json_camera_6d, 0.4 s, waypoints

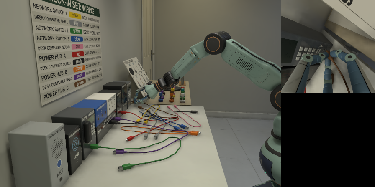R -29 43 1386, -82 50 27, 54 84 8, 5, tips 0 -7 144, 13 7 146, -10 4 146. Base. Camera 381, -1 -98 -22
{"arm": {"position": [-0.029, 0.043, 1.386], "rotation": [0.187, -0.212, 0.959, 0.540, 0.838, 0.080], "gripper": 0.005, "thumb": [0.000, -0.007, 0.144], "index": [0.013, 0.007, 0.146], "middle": [-0.010, 0.004, 0.146]}, "base": [0.000, 0.000, 0.000]}

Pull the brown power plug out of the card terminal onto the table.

{"arm": {"position": [-0.024, 0.044, 1.383], "rotation": [0.183, -0.214, 0.960, 0.545, 0.835, 0.082], "gripper": 0.000, "thumb": [0.000, -0.001, 0.141], "index": [-0.006, 0.001, 0.135], "middle": [0.012, -0.002, 0.134]}, "base": [0.000, 0.000, 0.000]}
